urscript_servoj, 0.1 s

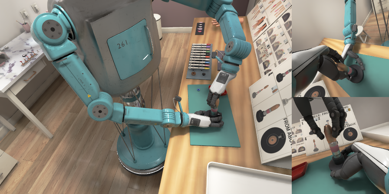R joints 25 4 -60 59 38 1 49, 439 127 21, 1 86 -51, 99 4 10, 68, tips 17 13 125, 22 91 127, 5 100 125. L joints 63 43 -80 92 92 -51 -45, 444 132 125, 1 1 -100, -11 99 1, 32, tips 15 -24 124, 24 -70 125, 6 -70 125. Torso joints 403. Base. Camera 663 -383 719, -56 42 -71, 70 70 -14
servoj([0.4345, 0.0664, -1.0533, 1.0323, 0.6660, 0.0198, 0.8614]) # right
rq_move(76) # right
set_thumb([0.017, 0.013, 0.125]) # right
set_index([0.022, 0.091, 0.127]) # right
set_middle([0.005, 0.100, 0.125]) # right
servoj([1.0911, 0.7474, -1.3971, 1.6128, 1.6017, -0.8853, -0.7854]) # left
rq_move(171) # left
set_thumb([0.015, -0.024, 0.124]) # left
set_index([0.024, -0.070, 0.125]) # left
set_middle([0.006, -0.070, 0.125]) # left
set_torso([0.403])
set_base([0.000, 0.000, 0.0000])

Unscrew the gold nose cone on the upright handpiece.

servoj([0.4376, 0.0664, -1.0520, 1.0320, 0.6712, 0.0064, 0.8669]) # right
rq_move(116) # right
set_thumb([0.021, 0.044, 0.118]) # right
set_index([0.016, 0.081, 0.128]) # right
set_middle([0.009, 0.080, 0.125]) # right
servoj([1.1285, 0.6052, -1.3668, 1.3635, 1.8180, -1.1900, -1.3440]) # left
rq_move(170) # left
set_index([0.024, -0.071, 0.126]) # left
set_middle([0.006, -0.071, 0.125]) # left
